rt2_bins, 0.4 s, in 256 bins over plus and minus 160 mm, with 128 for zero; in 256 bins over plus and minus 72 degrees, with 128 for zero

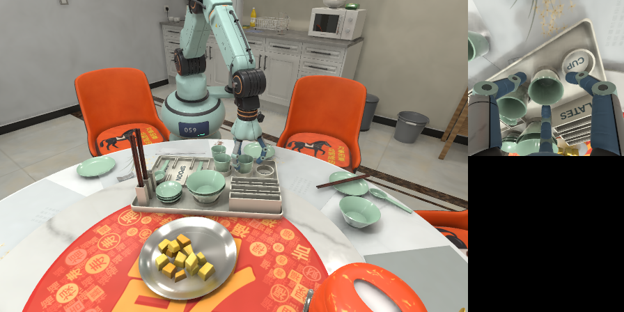R 494 169 100, 1 0 -100, 94 33 1, 72, tips 0 -44 147, 38 22 147, -38 22 147. Base. Camera 1200 28 569, -83 12 -54, 13 99 2

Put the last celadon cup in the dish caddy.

0 125 126 150 128 128 125 124 128 128 128 128 128 128 128 128 128 128 128 128
